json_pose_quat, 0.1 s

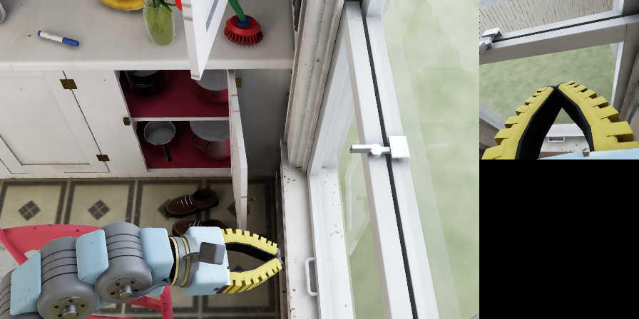R 709 494 1397, 91 13 -40, 15 -99 1, 0. Base. Camera 658 246 2124, 0 50 -87, 100 -2 0
{"arm": {"position": [0.709, 0.494, 1.397], "rotation": [0.037, -0.834, -0.067, -0.546], "gripper": 0.000}, "base": [0.000, 0.000, 0.000]}

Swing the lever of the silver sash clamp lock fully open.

{"arm": {"position": [0.738, 0.481, 1.428], "rotation": [0.053, -0.805, -0.077, -0.586]}}
